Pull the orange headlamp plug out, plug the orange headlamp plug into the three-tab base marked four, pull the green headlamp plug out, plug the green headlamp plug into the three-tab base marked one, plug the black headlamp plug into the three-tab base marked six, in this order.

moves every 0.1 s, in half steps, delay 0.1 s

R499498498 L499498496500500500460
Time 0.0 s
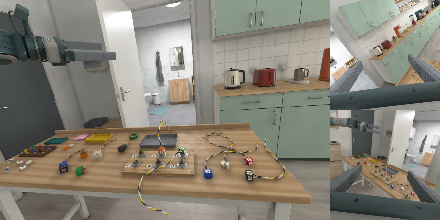C516 R555515265447507585585500553128e567572156 L452478388577507563557536426128e321480316

L503512497494504502460
L511532496487510505460
L521562494475518508460
L531590492463524510466
L538612492454528509500
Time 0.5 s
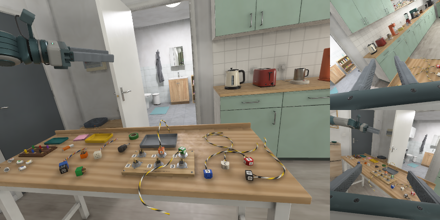C516 R555514265447507585585500553128e567572156 L454485388581515557551531420049e322475315

L541622490451526506500
L542628492451520502500
L544634491453512501500
L542636497455502500500
R497498497 L542638497459490499500e512620596
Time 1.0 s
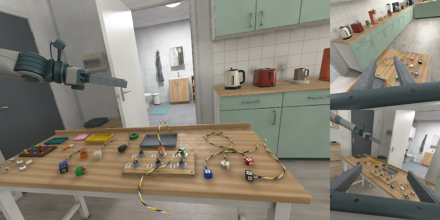C516 R555515265447507585585500553128e567572156 L464511387587533536537502407049e332462323

L540636499464478501500e505660595
L542628497469470503500e519666592
L540618499475462508500e541640589
L539610502481456512500e559612591
L536602503484452515500
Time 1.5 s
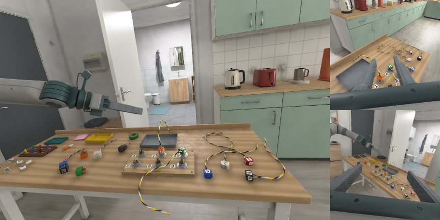C516 R555514265447507585585500553128e567572156 L472539387580544541553481417049e335490342

L530596505487450516500
L526592507488448518500
L523592508489448521500
L523592508490446523500
L523594510489446528500
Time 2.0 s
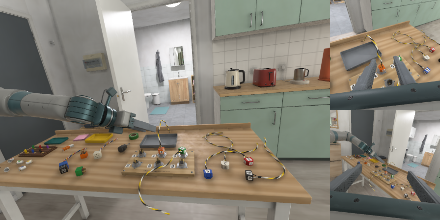C516 R555515265447507585585500553128e567572156 L478560389555557561580483443049e356506361

L523598515490446530500e680582569
L523604521489446532500e676582554
L522600530490454530500e651568535
L519590542493468520500
L512576547
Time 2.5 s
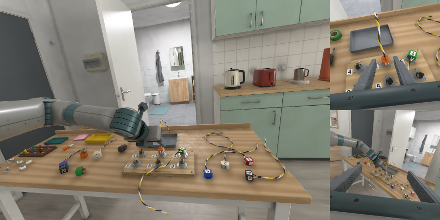C516 R555515265447507585585500553128e567572156 L484580394519569569597497476049e389523374

L507556545
L504536533
L500518517
L500506506
hold
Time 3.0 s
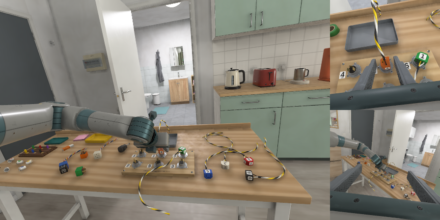C516 R555515265447507585585500553128e566572156 L485590402513571569598500481049e395528375

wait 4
L499496496
hold
hold
L499496498
hold
hold
L500496500
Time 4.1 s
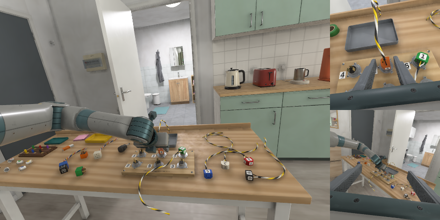C516 R555515265447507585585500553128e566572156 L485590402514571570598500481049e395528375

L500496500501500502460
L500498500501500502460
L500498500500500500460
L499498498
L499496498
L499484498502500499500
L499470498
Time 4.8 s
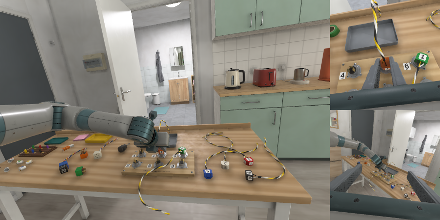C516 R555515265447507585585500553128e566572156 L485590402513571570598500481024e395528375

L499452498
L499434498502500499500
L499432498
hold
hold
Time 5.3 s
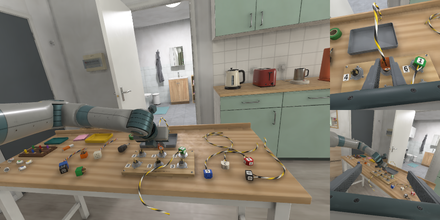C516 R555514265447507585585500553128e567572156 L486583402513571569598500481024e394525375

R501502504
L500502500
R499498498
hold
hold
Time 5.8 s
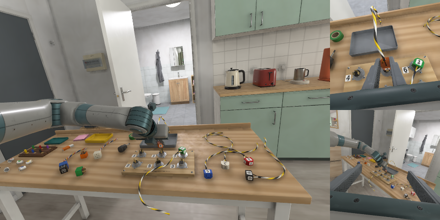C516 R555515266447507585585500553128e566572156 L486582402513570570598500481024e394525375

L499498498
hold
hold
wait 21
L494490500506510500500
L490482502516520496500
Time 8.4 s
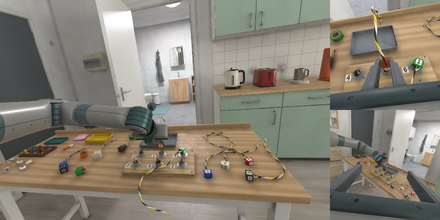C516 R555515265447507585585500553128e566572156 L486582402514570570598500481024e394525375

L482478503525534492500
L478476504532546488500
L474478504535554484500
L473478502532560483500
L472482500528562483500
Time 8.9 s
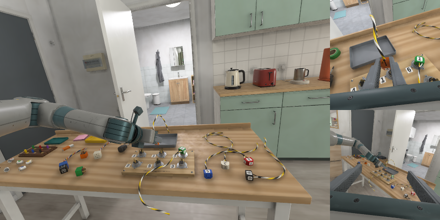C516 R555515265447507585585500553128e566572156 L482578404538555575589500455024e379521372

L471484498521562483500
L471488496516560485500
L471490496511560489500
L471494496505560496500
L471496496501558502500e444466462
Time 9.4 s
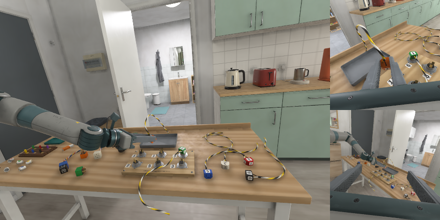C516 R555515265447507585585500553128e566572156 L477575404572539558563500422024e356508361

L471500496496550506500
L473500498495540508500
L478502498495530509500
L482502498497522508500
L487502499498520507500
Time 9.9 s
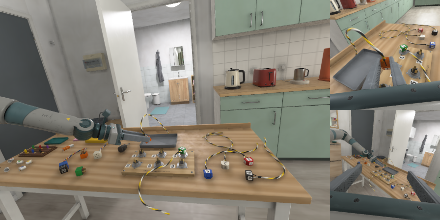C516 R555515265447507585585500553128e566572156 L472575404585543532535500406024e346504354

L487502499499520509500
L482502498498530516500
L478504498496540523500
L473506498495548530500
L469512497496554534500
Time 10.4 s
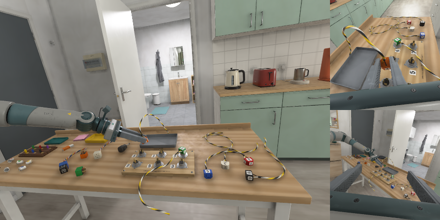C516 R555514265447507585585500553128e566572156 L468576404584552513515501401024e344510352

L469518497499550535500
L471524496500544532500
L480530497501532525500
L486536497502520516500
L495528498
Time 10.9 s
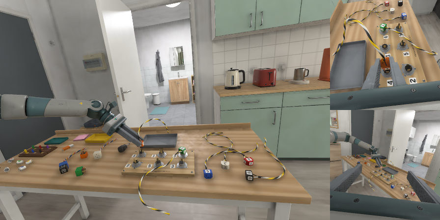C516 R555515265447507585585500553128e566572156 L463581404571569488484499401024e352510359

L497516497
hold
hold
hold
hold
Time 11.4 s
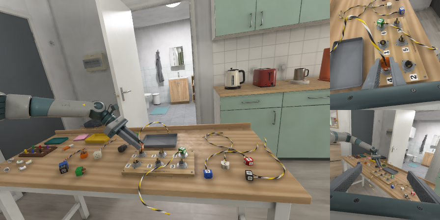C516 R555515265447507585585500553128e566572156 L462585404569571486481500402024e354510360

hold
L501496497
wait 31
L499506496
L499516496502500499500
L499522498
L499524498
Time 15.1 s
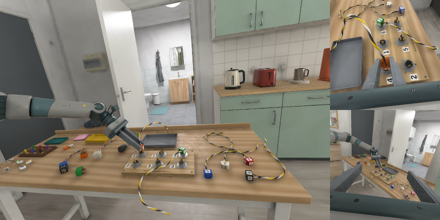C516 R555515265447507585585500553128e566572156 L462586404569571487481500402024e355510360

L499524498
L499528496
L499532496
L499532496500500504500
L500534496
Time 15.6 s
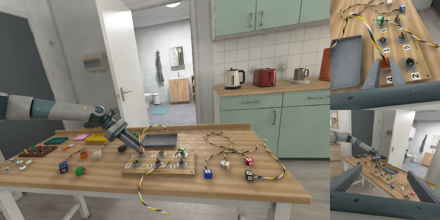C516 R555514265447507585585500553128e566572156 L462589404571570487481501402024e356510361

L500536496
hold
hold
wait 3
L500516496500502504500
L500504496499502503500
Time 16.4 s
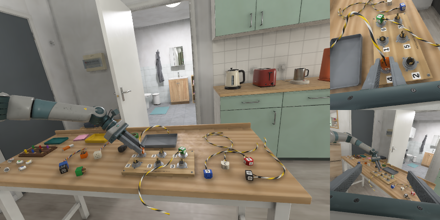C516 R555515265447507585585500553128e566572156 L462590404570570487482501402024e356510362

L500496496
L500492496500500500500
L500490496
hold
hold
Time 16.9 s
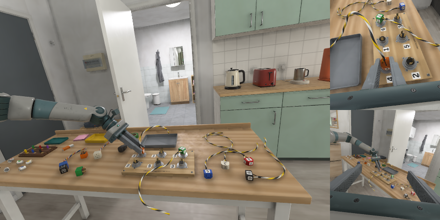C516 R555515266447507585585500553128e567572156 L462590404570571487481500402024e356510361

hold
hold
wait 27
L500494496
L500496496500502500530
L500498496
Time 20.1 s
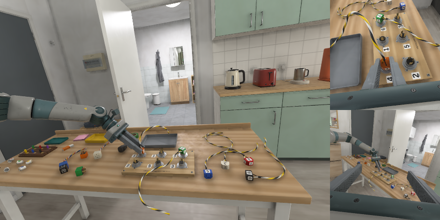C516 R555515266447507585585500553128e566572156 L462590404569571487481500402027e356510361

L497502499500500500500
L497502499
L496496500
L483474500
L469446503e475500480
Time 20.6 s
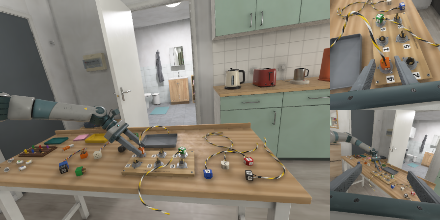C516 R555515265447507585585500553128e566572156 L462590404570571487481500402054e356510361

L465406503504504500500e464502473
L471376498510512503500
L486366492522524506500
L504374488534534510500
L521394483542542514500
